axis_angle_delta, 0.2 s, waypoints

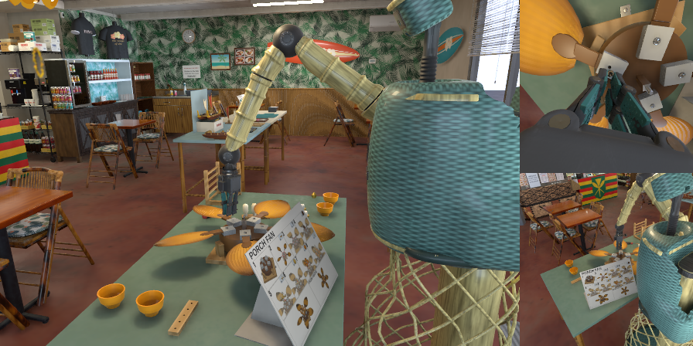R 724 -172 925, 2 5 -100, -88 48 0, 9. Base. Camera 266 1191 1491, 22 -94 -27, -97 -23 -2

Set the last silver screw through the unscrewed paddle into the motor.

position: 0.1 0.4 -0.8; rotation: -0.88 0.46 0.13 11.4; gripper: 0.0
base: 0.0 0.0 0.0
